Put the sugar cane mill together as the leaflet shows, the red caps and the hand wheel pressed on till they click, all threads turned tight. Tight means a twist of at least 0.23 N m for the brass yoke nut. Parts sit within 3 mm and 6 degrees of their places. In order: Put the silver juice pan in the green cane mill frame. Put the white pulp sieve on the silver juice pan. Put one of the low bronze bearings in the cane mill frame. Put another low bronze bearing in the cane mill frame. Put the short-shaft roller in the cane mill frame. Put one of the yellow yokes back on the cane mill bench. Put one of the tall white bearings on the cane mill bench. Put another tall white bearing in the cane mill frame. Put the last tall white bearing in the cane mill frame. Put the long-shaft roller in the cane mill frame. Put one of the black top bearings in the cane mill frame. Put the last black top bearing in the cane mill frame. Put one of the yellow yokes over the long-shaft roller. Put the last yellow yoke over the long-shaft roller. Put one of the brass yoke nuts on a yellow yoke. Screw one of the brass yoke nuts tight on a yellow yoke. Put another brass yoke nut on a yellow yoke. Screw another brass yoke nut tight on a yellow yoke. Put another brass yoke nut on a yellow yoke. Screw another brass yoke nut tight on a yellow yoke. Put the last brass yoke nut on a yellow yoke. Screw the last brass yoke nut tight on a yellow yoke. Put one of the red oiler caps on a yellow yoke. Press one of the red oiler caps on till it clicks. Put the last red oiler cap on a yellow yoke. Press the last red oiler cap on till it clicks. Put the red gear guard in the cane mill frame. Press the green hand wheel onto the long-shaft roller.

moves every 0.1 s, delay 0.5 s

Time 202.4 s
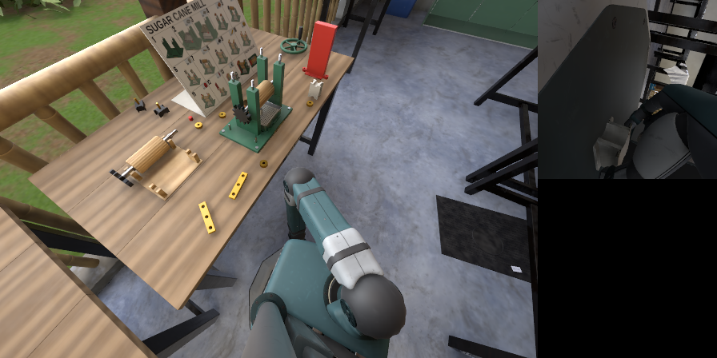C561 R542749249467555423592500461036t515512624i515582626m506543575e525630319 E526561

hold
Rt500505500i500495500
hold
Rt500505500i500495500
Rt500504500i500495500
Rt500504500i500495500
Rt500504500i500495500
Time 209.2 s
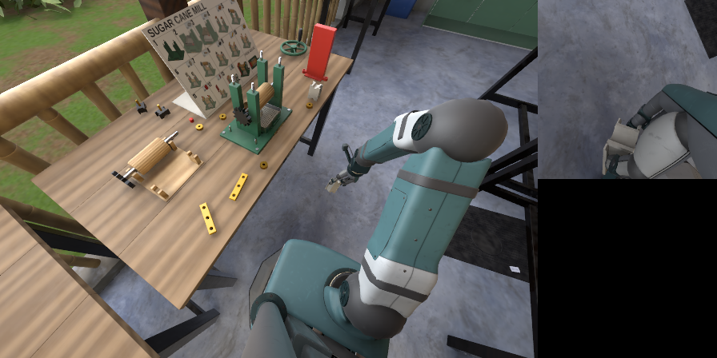C561 R575686347441580496580559510014t516526624i515566625m507545562e570551296 E526561

R497481505516493492500
R496482504515493492500
R496482503515493492500
R496482503515494492500
R496485503513495493500
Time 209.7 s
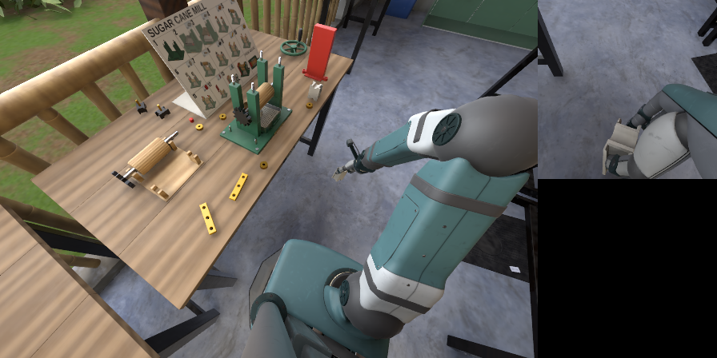C561 R580672356452586515583539540014t516526624i515566625m507545562e567543287 E526561

R497489503509496494500
R498494502505498497500
R499497500502499499500
R499499500
hold
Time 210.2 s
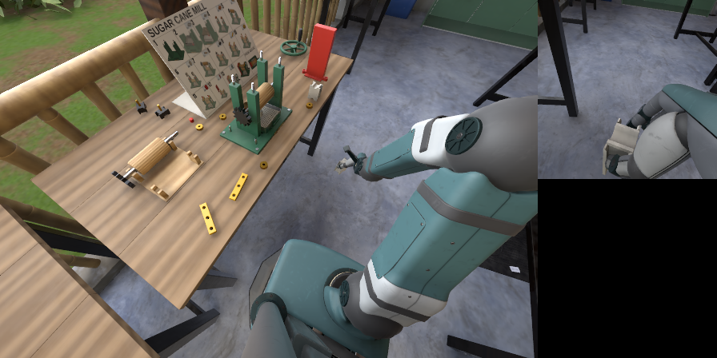C561 R579663358462586533581514556014t515526624i515566625m507545562e564538280 E526561

hold
R500499500
R500497500e500497501
R500493500e500493501
R501489500e500489501
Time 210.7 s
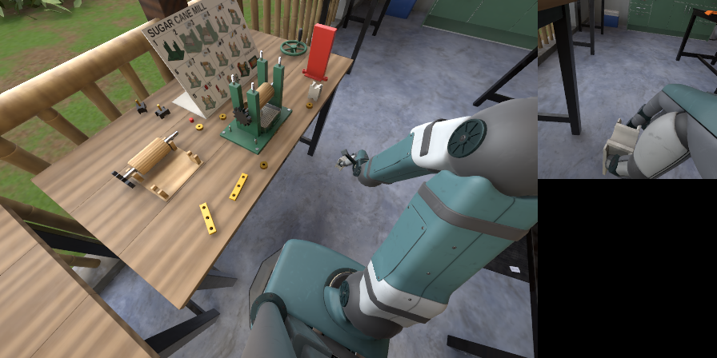C561 R578659360466585541579501561014t515526624i515566625m507545562e564538279 E526561

R501485500e500485500
R500482500e500482500
R500479500e500479499
R500475500e499477497
R500473500e499476496
R500475499e499477498
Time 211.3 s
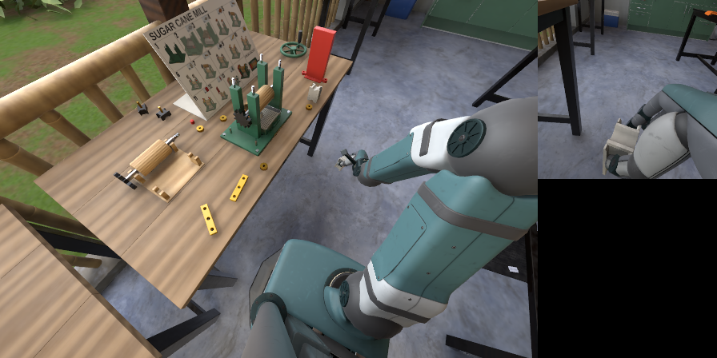C561 R578659360466585541579502561014t515526624i515566625m507545562e564538279 E526561

R500478499e500478499
R500479500e500479500
R500479500e500479500
R500479500e500479500
R500480500e500480501
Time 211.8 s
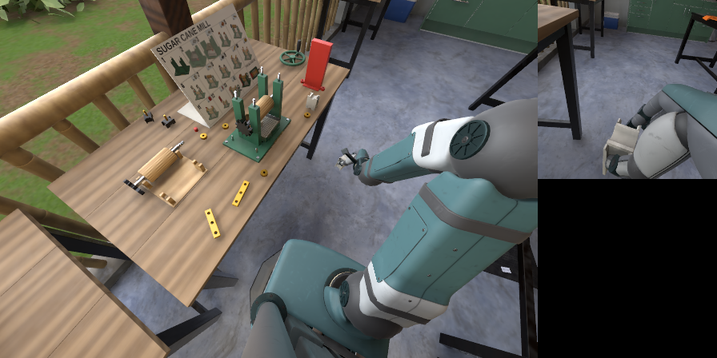C561 R578657360466585541579502561014t515526624i515566625m507545562e563537278 E526561

R500479500e500479500
R500479500e500479501
R500478500e500479500
R500479500e500480501
R500478500e500479500
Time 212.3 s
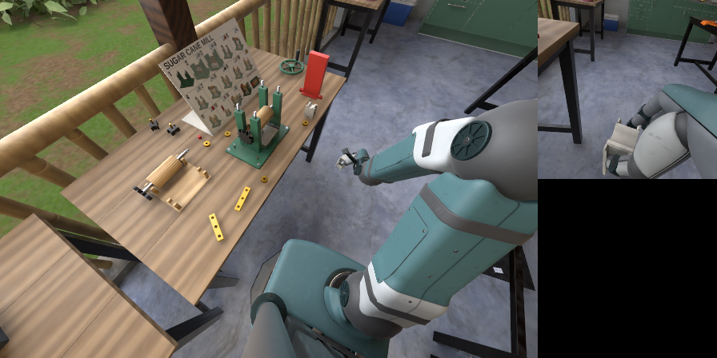C561 R578657360466585541579502561014t515526624i515566625m507545562e563537278 E526561

R500479500e500479501
R500478500e500479500
R500479500e500479500
R500478500e500479499
R500479500e500479500
